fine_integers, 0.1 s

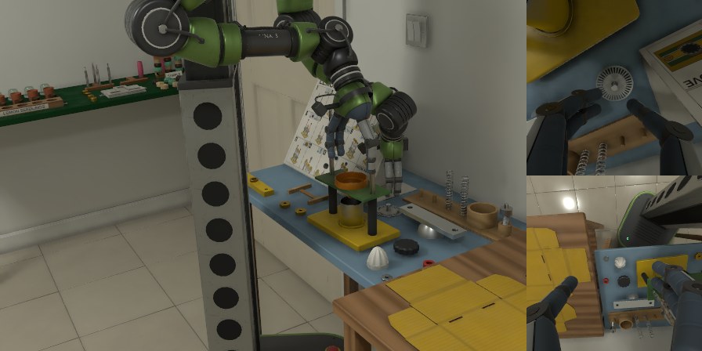R 180 -256 281, 0 0 -100, -51 86 0, 98, tips 0 -58 146, 12 57 147, -12 57 147. L 311 76 70, 0 0 -100, 1 100 0, 32, tips 0 25 146, 12 -24 146, -12 -24 146. Base. Camera 59 -1466 732, -5 93 -37, 100 2 -7
18048,-25639,28131,8240,-30311,-26,9826,0,-5826,14638,1152,5725,14749,-1151,5696,14744,31063,7554,6979,-221,-31406,24,3207,0,2510,14559,1152,-2407,14650,-1151,-2406,14650,0,0,0

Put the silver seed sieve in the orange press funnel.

18064,-25649,28125,8239,-30311,-21,12610,0,-7404,14584,1151,7353,14697,-1152,7333,14694,31063,7529,6982,-222,-31407,23,3221,0,2540,14548,1152,-2440,14658,-1152,-2440,14658,4,-6,0
